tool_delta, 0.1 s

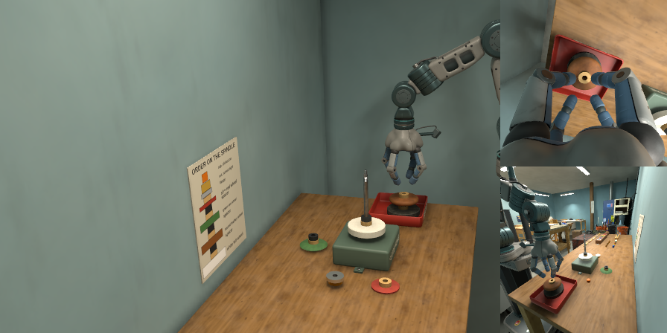R 428 595 1560, 0 100 1, -75 0 -67, 44, tips 0 -31 158, 31 0 158, 0 31 157, -31 0 157. Base. Camera 724, -3 32 95, 100 8 0

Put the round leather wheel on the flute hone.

R501500506500500500501t500500500i500500500m500500500r500500500 B500500500
